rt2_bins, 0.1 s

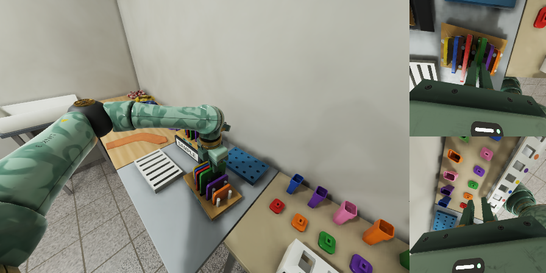R 450 -304 284, 0 -1 -100, -98 -21 0, 18. L 520 128 149, 9 -9 -99, -56 -83 2, 8. Base. Head 21 35. Camera 181 32 534, 76 30 -57, 36 -93 0

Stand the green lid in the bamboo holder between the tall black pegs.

0 128 128 128 128 128 128 214 128 129 125 128 128 128 255 128 128 128 128 128
